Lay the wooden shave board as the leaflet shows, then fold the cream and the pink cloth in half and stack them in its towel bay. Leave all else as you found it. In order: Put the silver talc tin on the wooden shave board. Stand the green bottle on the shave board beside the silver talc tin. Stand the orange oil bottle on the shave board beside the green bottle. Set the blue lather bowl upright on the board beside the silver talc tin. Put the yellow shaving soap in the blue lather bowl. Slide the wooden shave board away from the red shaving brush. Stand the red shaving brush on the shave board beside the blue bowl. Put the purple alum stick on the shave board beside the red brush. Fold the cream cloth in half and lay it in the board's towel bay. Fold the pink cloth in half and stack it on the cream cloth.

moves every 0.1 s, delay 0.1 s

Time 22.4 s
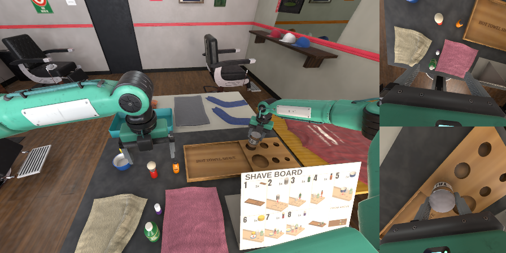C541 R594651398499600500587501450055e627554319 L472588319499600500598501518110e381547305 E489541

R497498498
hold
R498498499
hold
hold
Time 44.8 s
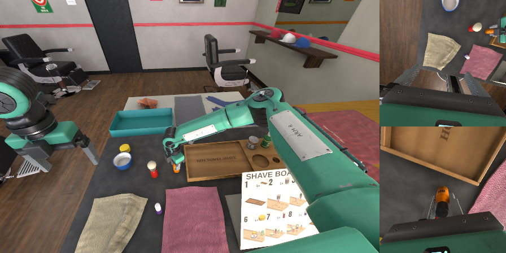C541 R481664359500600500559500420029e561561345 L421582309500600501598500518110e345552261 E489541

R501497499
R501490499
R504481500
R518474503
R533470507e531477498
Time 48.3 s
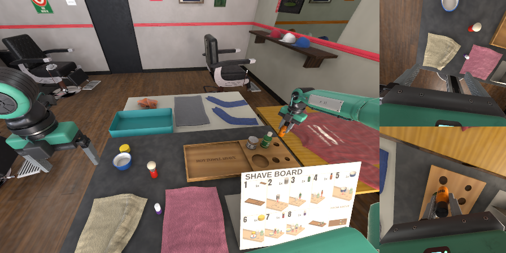C541 R634643401500600500555500417029e633557313 L420583309500600501598500518110e344552261 E489541

R502530500
R500519499
R500508498
R499501498
hold
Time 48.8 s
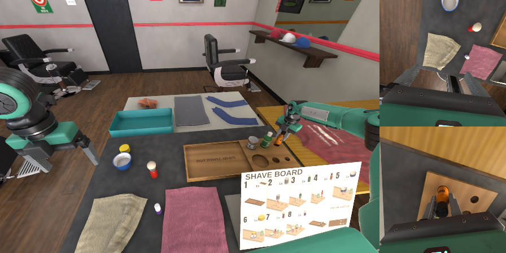C541 R635656401500600500555500416029e631562315 L420583309500600500598500518110e344552261 E489541

hold
hold
hold
R498498499e496497503
R498497499
hold
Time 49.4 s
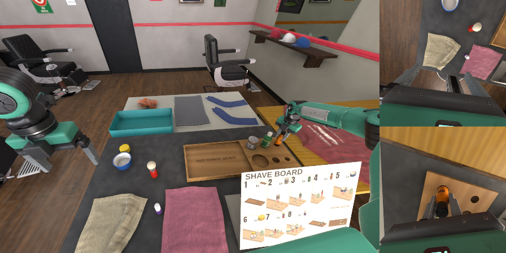C541 R635655402500600500555500416029e631561316 L420582309500600500598500518110e344552261 E489541

hold
hold
R499500498
R498502498
R498503498
R498503498
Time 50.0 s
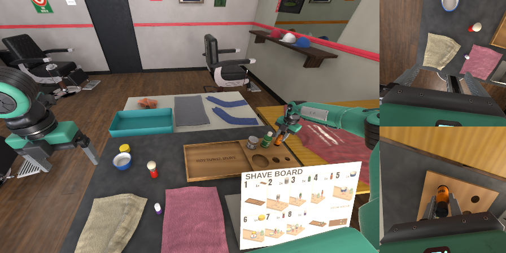C541 R635657401500600500555500416029e630561316 L420582309500600500598500518110e344552261 E489541

R498503498
R499504499
R500504499
R500504499
R499504499
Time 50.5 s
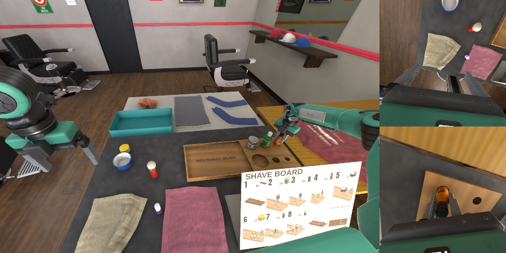C541 R634660401500600500555500416029e630563316 L420582309500600500598500518110e344552261 E489541

R499504498
R500503498
R500503499
R499504499
R499504499
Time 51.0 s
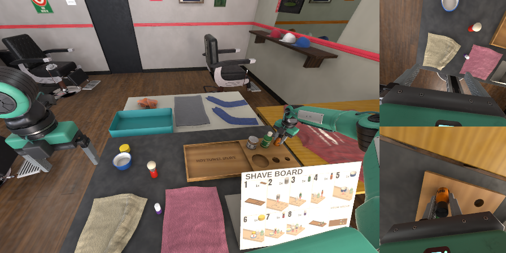C541 R634663401500600500555500416029e629565317 L420582309500600500598500518110e344552261 E489541

R499498499
hold
hold
R500498498
R500498498
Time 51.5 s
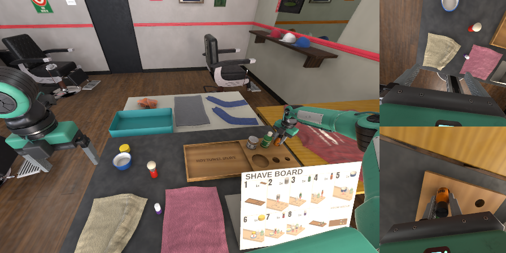C541 R634663401500600500555500416029e629565317 L420582309500600500598500518110e344552261 E489541

hold
R499499499500500500516
hold
hold
R500498499
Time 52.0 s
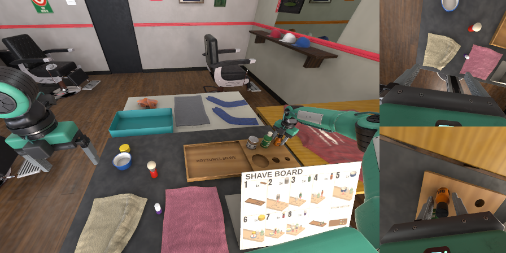C541 R634663401500600500555500416045e629565317 L420582309500600500598500518110e344552261 E489541

hold
R500496498
R499492498
R499483498
R499475498
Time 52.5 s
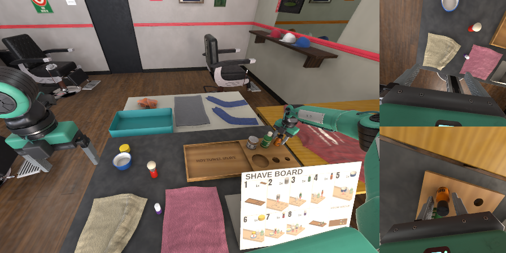C541 R634659401500600500555500416045e630563316 L420582309500600500598500518110e344552261 E489541

R499464498
R497456498
R487455496
R473462493
R462474491e502484496
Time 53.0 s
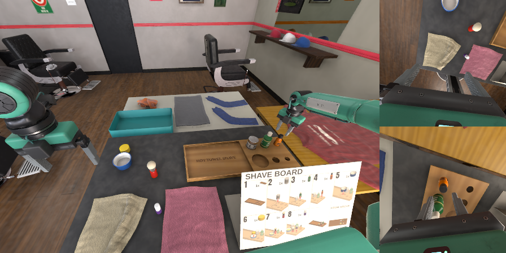C541 R628638400500600500554500416045e635553310 L420582309500600500598500518110e344552261 E489541

R454485490e498487501
R451494490500500500500e496492503
R451500490e493495507
R451505489500500500500
R452507490
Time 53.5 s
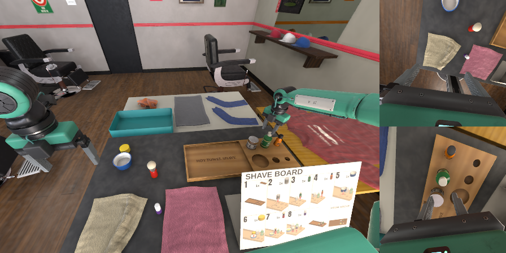C541 R602636395501600501555500416045e634548312 L420582309500600500598500518110e344552261 E489541

R453510490
R456511491
R466511493
R477509494e488499511
R488506496e492499507
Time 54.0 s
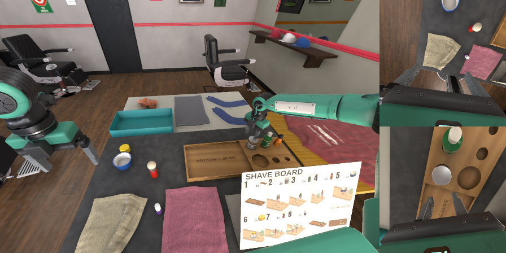C541 R581642392500600500554500416045e628548318 L420582309500600500598500518110e345552261 E489541

hold
hold
hold
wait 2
R501499499
hold
